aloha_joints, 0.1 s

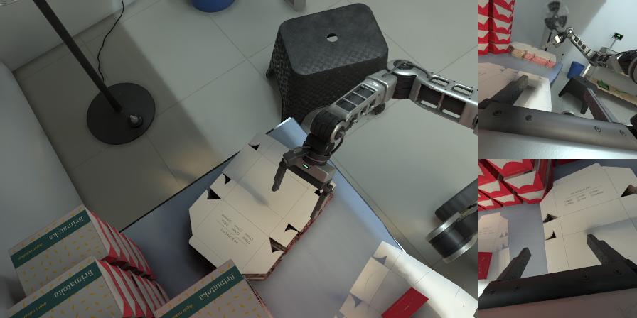R joints 31 72 -12 96 -94 69 -2, 514 -419 649, 62 27 -74, 25 -96 -14, 110. L joints 7 58 -18 137 119 -36 133, 316 64 672, 17 -98 -7, -97 -18 14, 110. Torso joints 22. Camera 725 -189 1636, -15 -37 -92, -82 56 -10
[0.116, 1.013, -0.321, 2.396, 2.070, -0.626, 2.326, 1.00, 0.537, 1.261, -0.210, 1.678, -1.643, 1.209, -0.026, 1.00, 0.022]

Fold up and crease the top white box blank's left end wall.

[0.118, 1.013, -0.322, 2.396, 2.069, -0.626, 2.328, 1.00, 0.482, 1.265, -0.203, 1.685, -1.645, 1.164, -0.034, 0.97, 0.022]
